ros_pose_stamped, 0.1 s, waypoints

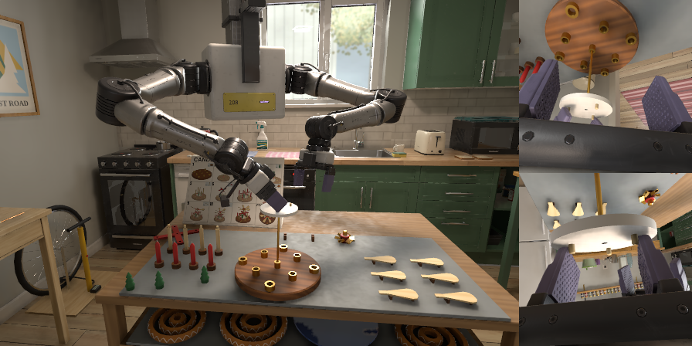R 494 -60 1099, 4 67 -75, -100 6 0, 63. L 441 81 1113, 11 -20 -97, 88 47 0, 90. Base. Camera 1216 -350 1360, -92 31 -23, 33 95 -1
right_pose: {position: {x: 0.4936, y: -0.0600, z: 1.0988}, orientation: {x: -0.640, y: 0.681, z: 0.246, w: 0.259}}
right_gripper: {position: 0.0635}
left_pose: {position: {x: 0.4414, y: 0.0811, z: 1.1133}, orientation: {x: 0.510, y: 0.852, z: -0.060, w: 0.100}}
left_gripper: {position: 0.0900}
base: {forward: 0.0000, left: 0.0000, turn_left: 0.000}

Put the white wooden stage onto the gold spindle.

right_pose: {position: {x: 0.4940, y: -0.0606, z: 1.0916}, orientation: {x: -0.643, y: 0.677, z: 0.245, w: 0.262}}
right_gripper: {position: 0.0552}
left_pose: {position: {x: 0.4414, y: 0.0811, z: 1.1134}, orientation: {x: 0.510, y: 0.852, z: -0.060, w: 0.100}}
base: {forward: 0.0001, left: 0.0000, turn_left: 0.000}
